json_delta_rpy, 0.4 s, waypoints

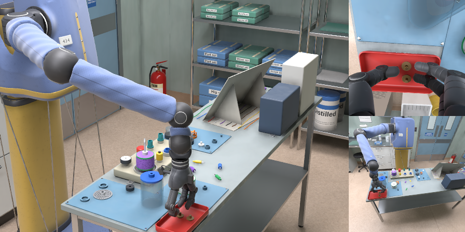R 934 -402 -7, 0 0 -100, 0 100 0, 31, tips 0 -28 158, 15 26 160, -15 26 160. Base. Camera 1766 -1876 1052, -46 80 -38, 87 50 0

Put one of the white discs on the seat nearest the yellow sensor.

{"arm": {"position": {"x": -8.2, "y": 22.4, "z": 75.3}, "rotation": {"roll": 0.2, "pitch": -0.1, "yaw": 2.3}, "thumb": {"thumb_x": 0.0, "thumb_y": 0.1, "thumb_z": 0.0}, "index": {"index_x": 0.0, "index_y": 0.1, "index_z": -0.1}, "middle": {"middle_x": 0.0, "middle_y": 0.6, "middle_z": 0.0}}}
